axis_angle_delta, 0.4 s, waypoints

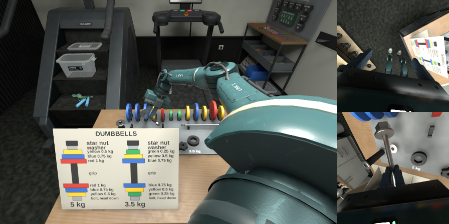R 547 -449 148, 18 47 -86, -57 -67 -49, 11. L 547 180 496, 0 0 -100, 0 -100 0, 110. Base. Head -49 39. Camera 86 -65 656, 51 -59 -63, -75 -66 0

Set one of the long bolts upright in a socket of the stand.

right position: -2.2 -0.5 0.2; rotation: 0.60 0.36 -0.71 29.1; gripper: 0.0
left position: 0.0 0.0 0.0
base: 0.0 0.0 0.0
